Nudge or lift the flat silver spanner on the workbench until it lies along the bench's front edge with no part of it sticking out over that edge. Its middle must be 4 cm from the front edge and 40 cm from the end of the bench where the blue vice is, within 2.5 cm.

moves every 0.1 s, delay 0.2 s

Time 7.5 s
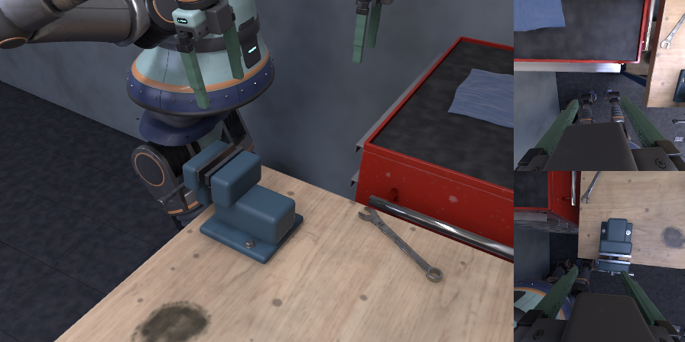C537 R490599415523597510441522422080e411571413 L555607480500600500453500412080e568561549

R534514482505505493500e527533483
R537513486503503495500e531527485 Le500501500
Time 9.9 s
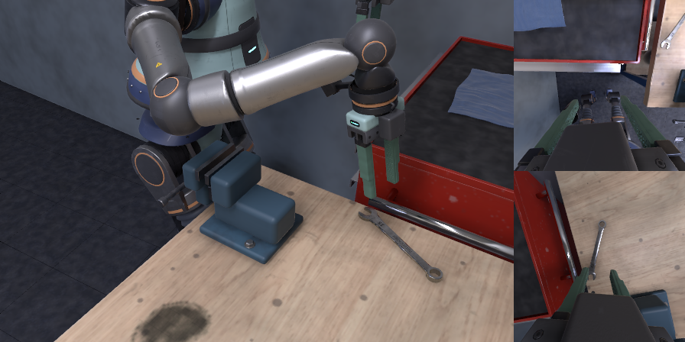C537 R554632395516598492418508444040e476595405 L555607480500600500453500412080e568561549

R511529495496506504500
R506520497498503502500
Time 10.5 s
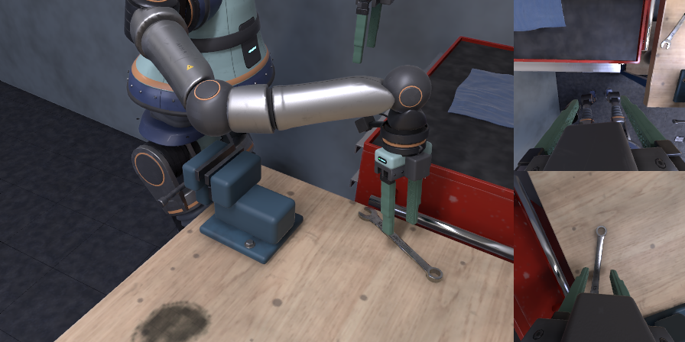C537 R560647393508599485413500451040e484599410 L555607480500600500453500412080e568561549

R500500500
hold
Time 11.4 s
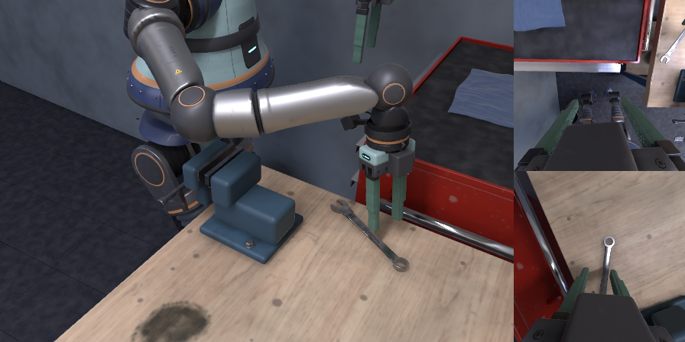C537 R552647397509598484413500451040e474601406 L555607480500600500453500412080e568561549

R496500502
R499500501
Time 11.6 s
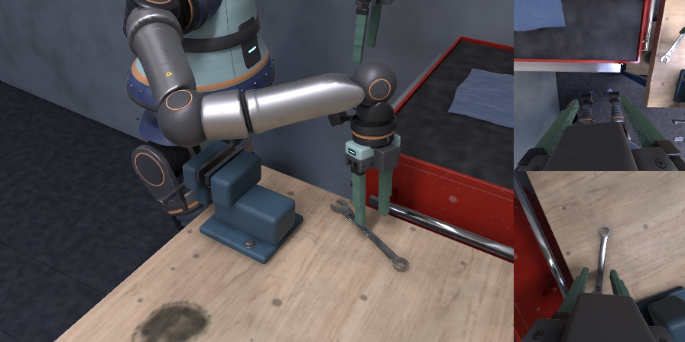C537 R549647400508598484413500451040e472601405 L555607480500600500453500412080e568561549

hold
hold
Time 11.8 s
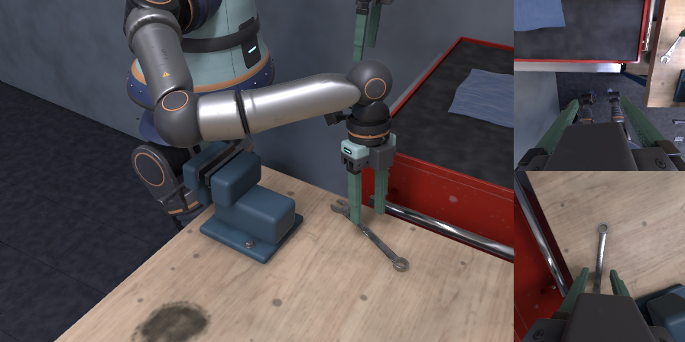C537 R548647400508598484413499451040e472601405 L555607480500600500453500412080e568561549

R501507498
R501514497500501500500
R501517497
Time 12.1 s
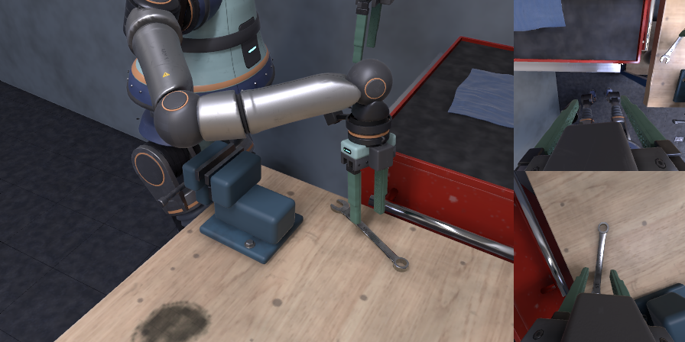C537 R548647400508598484413500451040e472601405 L555607480500600500453500412080e568561549

R501515497500501500500
R501511499
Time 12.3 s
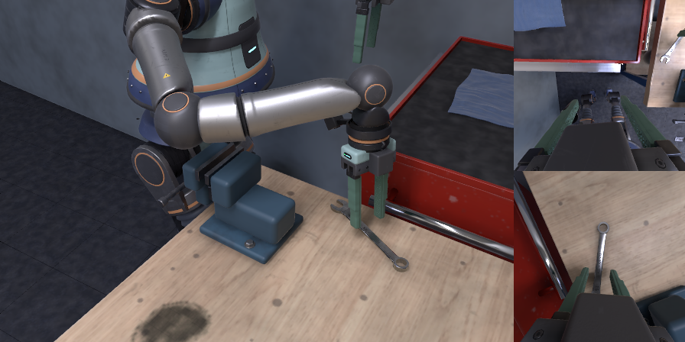C537 R548651399508598484412499452040e472603405 L555607480500600500453500412080e568561549

R500507500
R500503500
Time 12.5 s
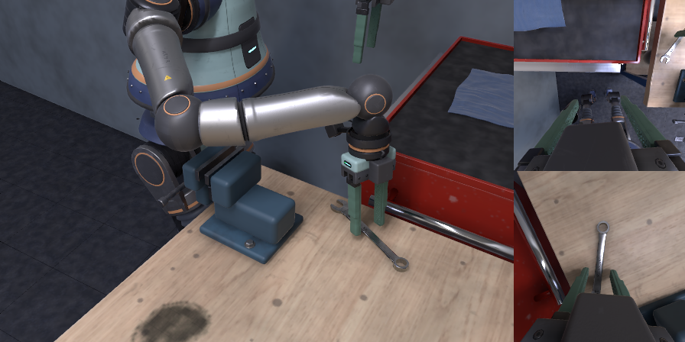C537 R548654399507599484412499453040e472604406 L555607480500600500453500412080e568561549

hold
R500500499500500500460
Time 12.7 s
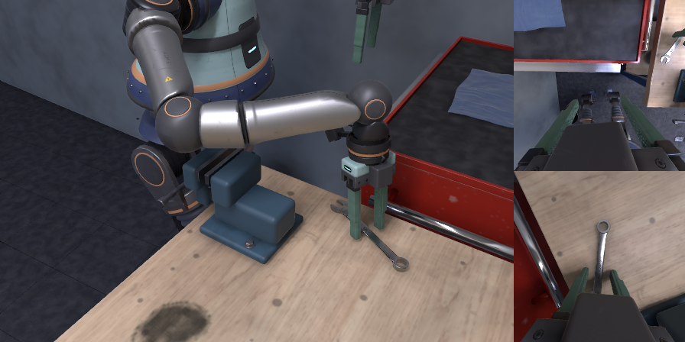C537 R548655399508598484412499453040e472604406 L555607480500600500453500412080e568561549

hold
hold
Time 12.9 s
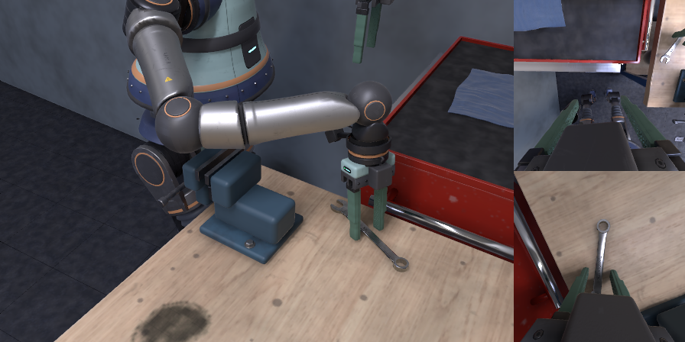C537 R548655399508598484412499453040e472604406 L555607480500600500453500412080e568561549

hold
hold
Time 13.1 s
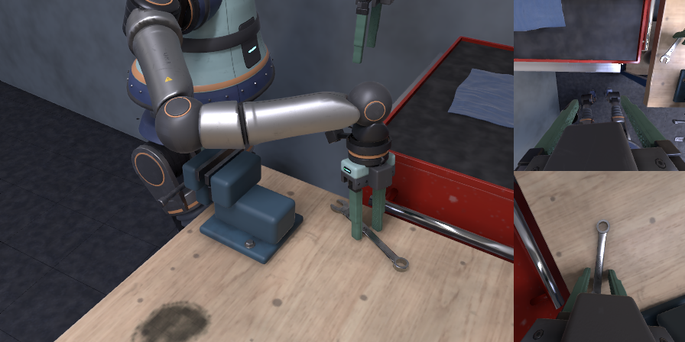C537 R548655399508599485412499453024e472604406 L555607480500600500453500412080e568561549

hold
R500498500
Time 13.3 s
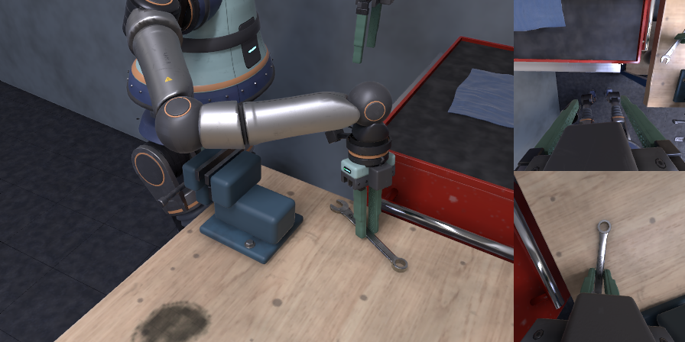C537 R548655399508599485412499453015e472604406 L555607480500600500453500412080e568561549

R500491500
R500484500
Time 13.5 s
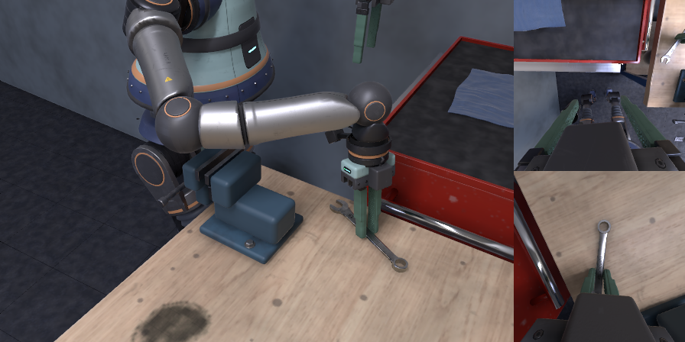C537 R548655399507599484412499453015e472604406 L555607480500600500453500412080e568561549

R498482500
R496484499
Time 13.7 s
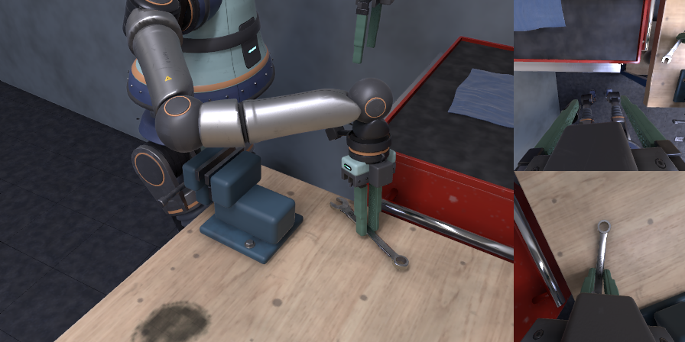C537 R549652399508598484412499453015e472602405 L555607480500600500453500412080e568561549

R497489499
hold
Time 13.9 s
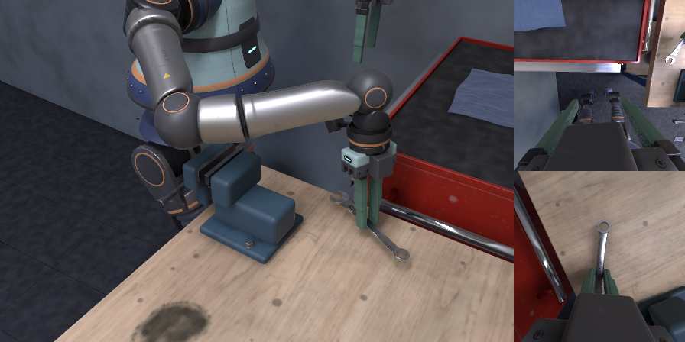C537 R548648398508598484412499453015e472601405 L555607480500600500453500412080e568561549

hold
hold
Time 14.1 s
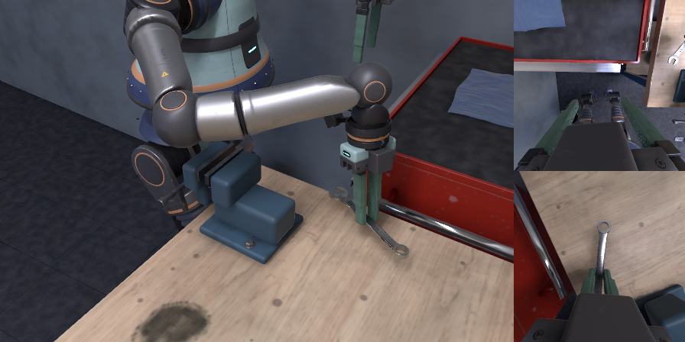C537 R547647398508598484412499453015e472601405 L555607480500600500453500412080e568561549

R497497491500503500500
R493494480500506500500
R489491469500509499500
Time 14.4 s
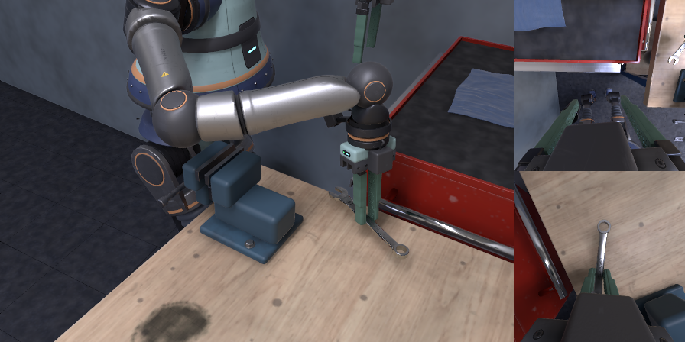C537 R547647398507599484412499453015e471600405 L555607480500600500453500412080e568561549

R484490462500511499500
R479490459500512500500
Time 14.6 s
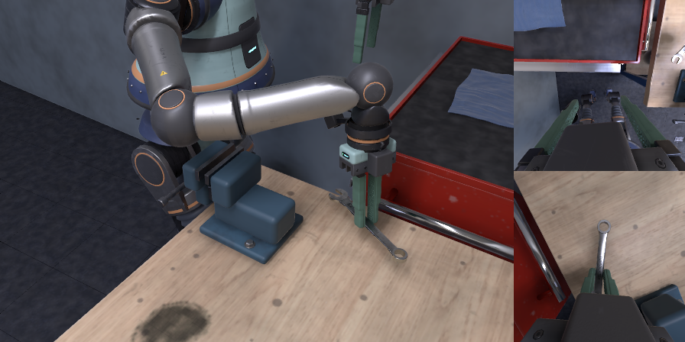C537 R545646392507599484409499458015e470599404 L555607480500600500453500412080e568561549

R474490457500513500500
R470490458499514500500
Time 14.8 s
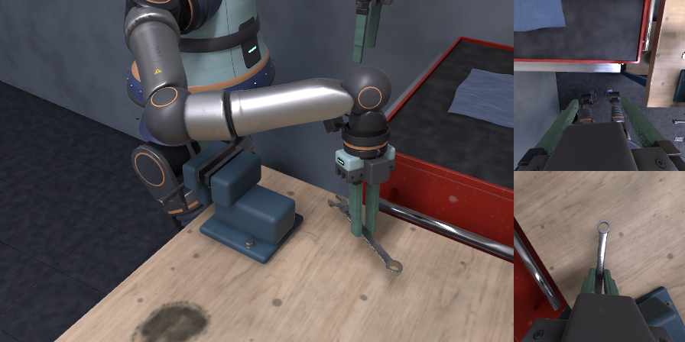C537 R541643384506599484406500466015e467597403 L555607480500600500453500412080e568561549

R467491461499514500500
R462493465500514500500
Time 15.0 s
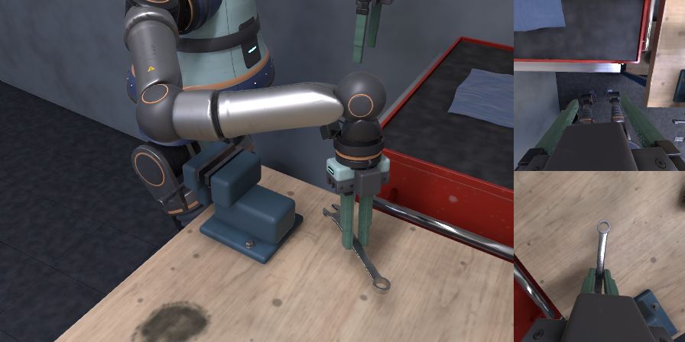C537 R535641374504599484403500476015e463596402 L555607480500600500453500412080e568561549

R459495468500514500500
R455497473500514500500
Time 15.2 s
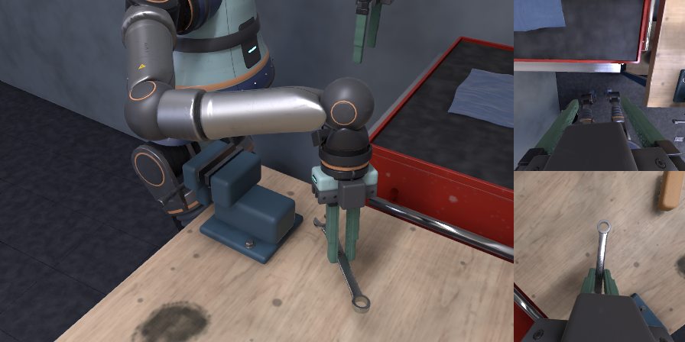C537 R528640366502598483401500487015e459594401 L555607480500600500453500412080e568561549

R453498478500514500500
R451499484500514501500
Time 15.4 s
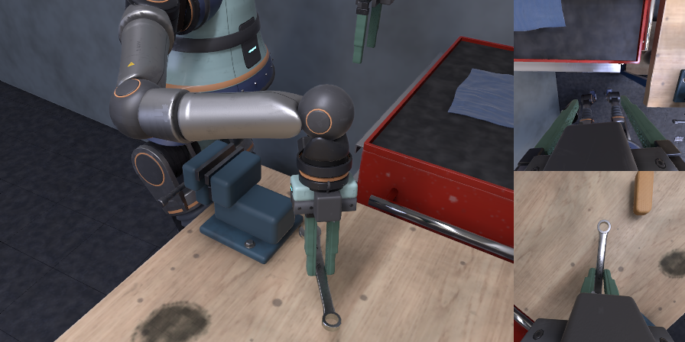C537 R518639359500599483400500498015e453593400 L555607480500600500453500412080e568561549

R450501489500514501500
R448504494500514500500
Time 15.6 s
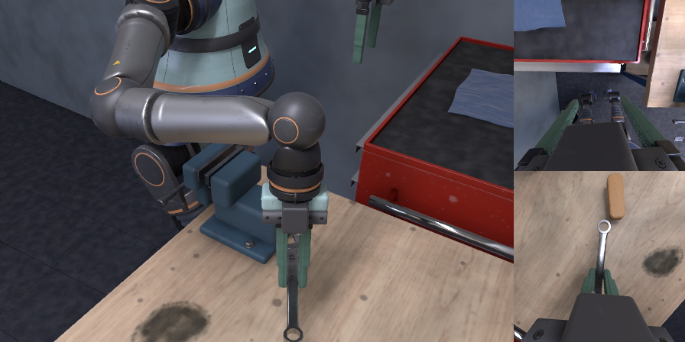C537 R508638354499599483400500509015e445592400 L555607480500600500453500412080e568561549

R448505500500514500500
R448507506501514500500
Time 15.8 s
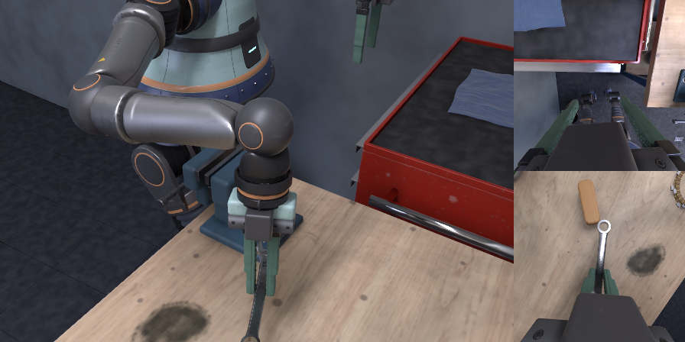C537 R497639352496598483402500519015e436591401 L555607480500600500453500412080e568561549

R450509510501513500500
R451512513501514500500
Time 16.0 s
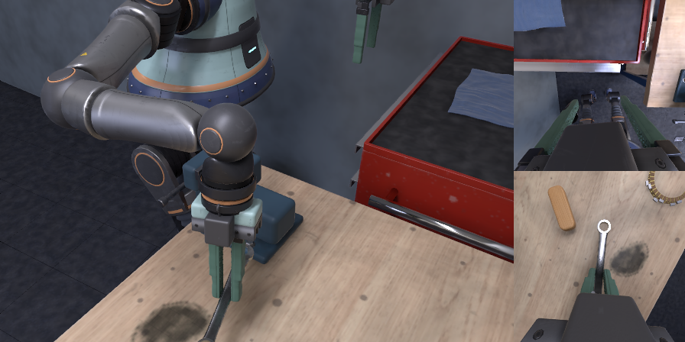C537 R485640352495598483405500530015e426588404 L555607480500600500453500412080e568561549

R454515517501514500500
R460517518501513500500
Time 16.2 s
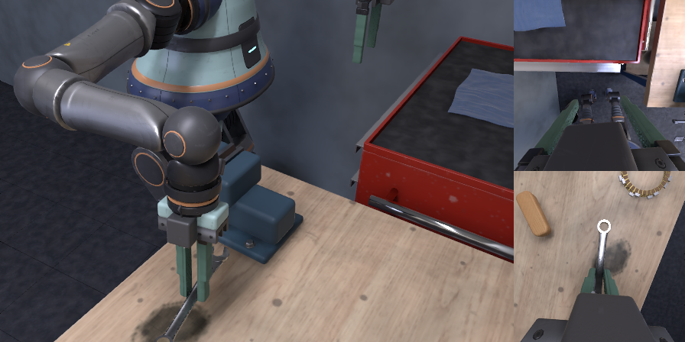C537 R474643354493598484408500539015e417583408 L555607480500600500453500412080e568561549

R468518516500511500500
R478518512500506500500
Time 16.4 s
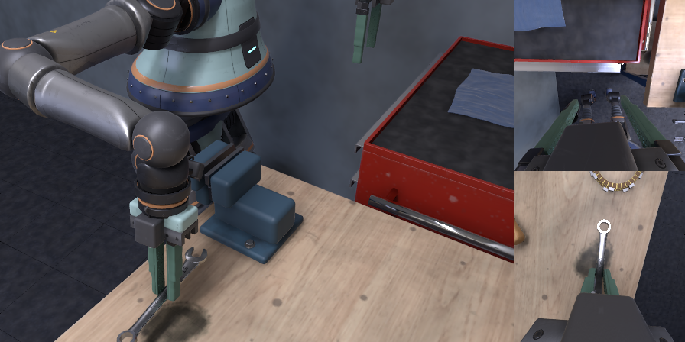C537 R464646358491598485413500549015e410578412 L555607480500600500453500412080e568561549

R487516508
R494512504
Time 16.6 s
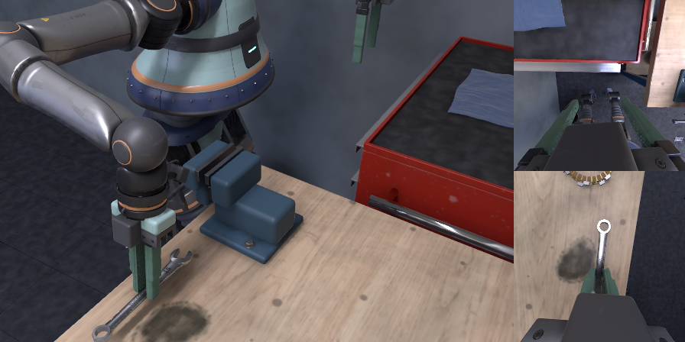C537 R457650361490598485417500555015e407575414 L555607480500600500453500412080e568561549

R498508501
R499504500
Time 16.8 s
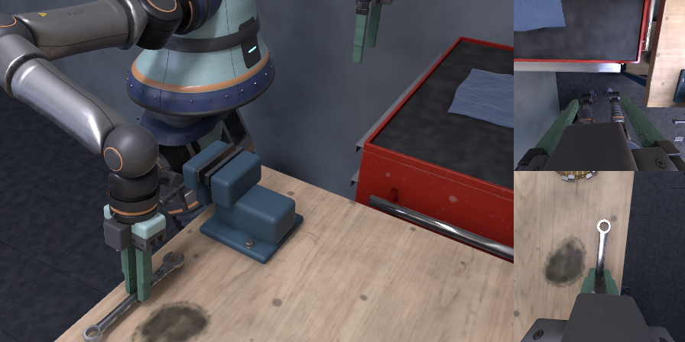C537 R455654363490598485417500555015e406575415 L555607480500600500453500412080e568561549

R500502500
hold
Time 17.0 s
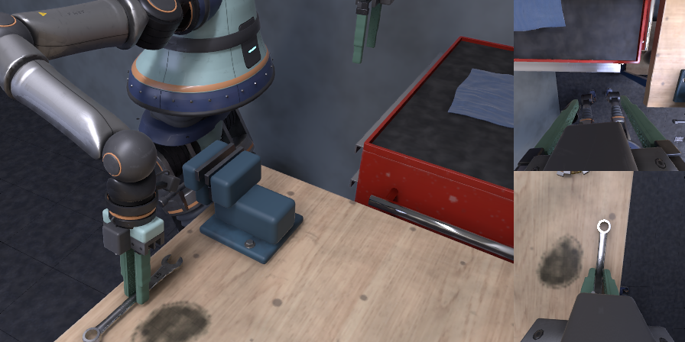C537 R455655363490598485417500555015e407575415 L555607480500600500453500412080e568561549

R500501500501500500500
hold
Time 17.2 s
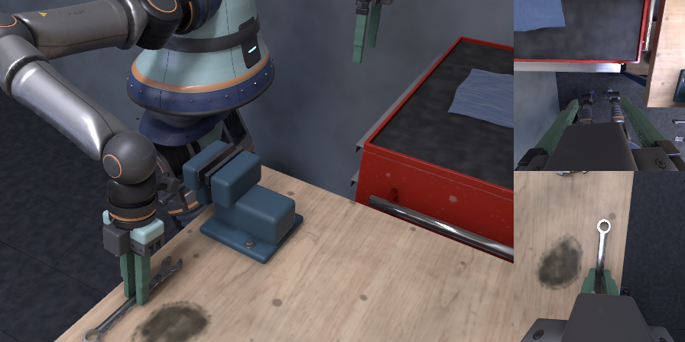C537 R455655363490598485417500555015e407575415 L555607480500600500453500412080e568561549

hold
R500501500500500500517
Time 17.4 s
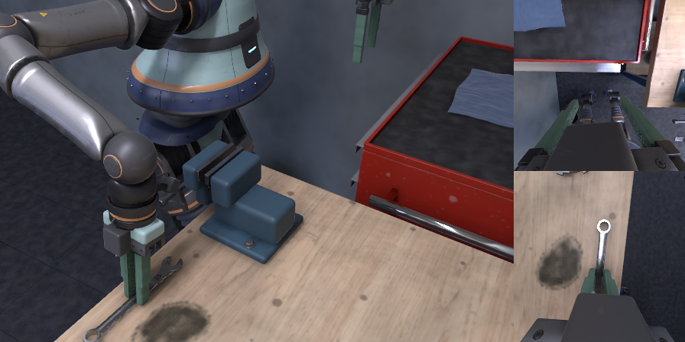C537 R455655363490598486417500555015e407575415 L555607480500600500453500412080e568561549

hold
hold
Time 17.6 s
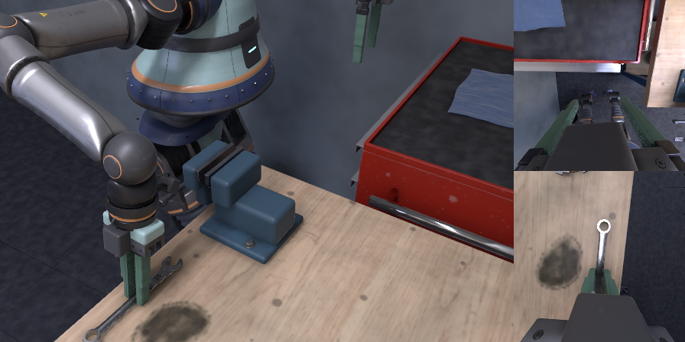C537 R455655363490598486417500555015e407575415 L555607480500600500453500412080e568561549

hold
R500498501500500500540
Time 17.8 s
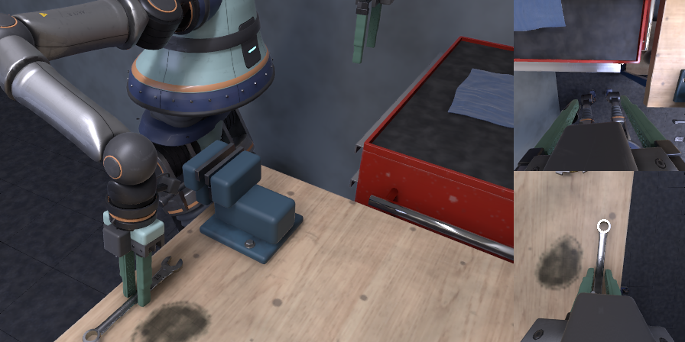C537 R455656363490598486417500555032e407575415 L555607480500600500453500412080e568561549

R500490500500500500540
R500480500500500500539
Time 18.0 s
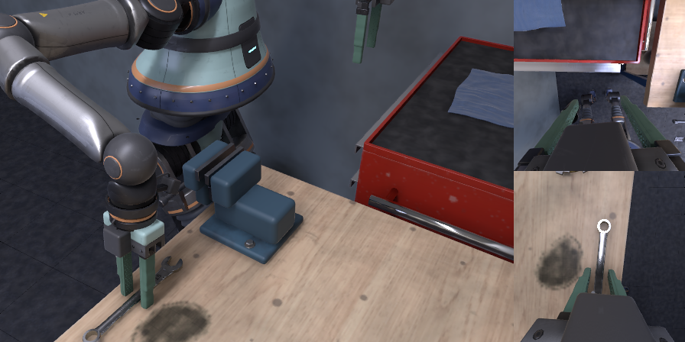C537 R455656363490598486417499555036e407575415 L555607480500600500453500412080e568561549

R500467500
R501458501
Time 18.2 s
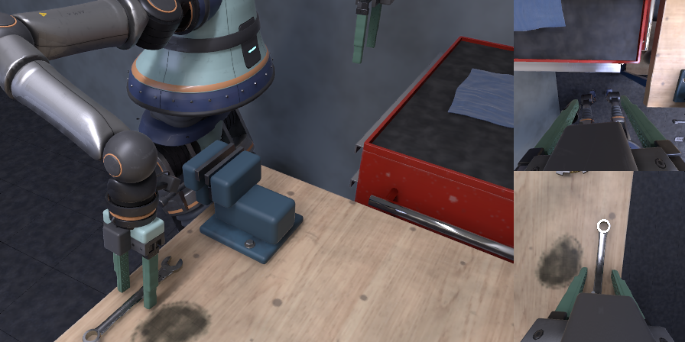C537 R455653363490598486417499555054e406574415 L555607480500600500453500412080e568561549

R501456503
R502460504e497502502
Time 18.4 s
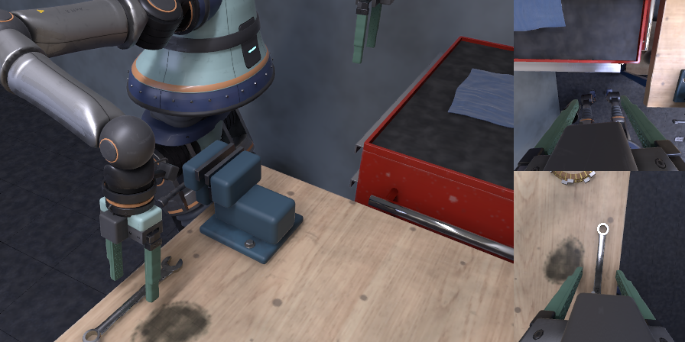C537 R455644363490598486417500555072e405573417 L555607480500600500453500412080e568561549

R503470503
R502482502
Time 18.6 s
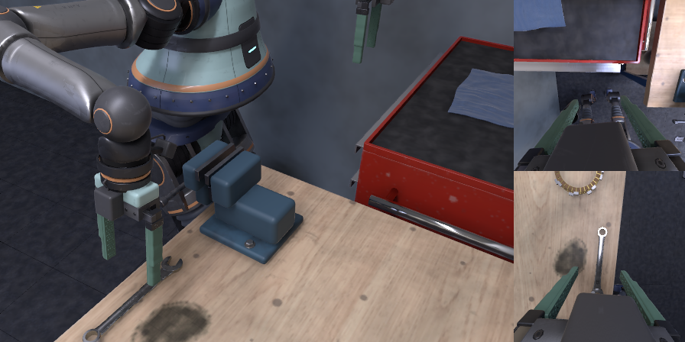C537 R455633364490598486417500556080e404573417 L555607480500600500453500412080e568561549

R501492501
hold
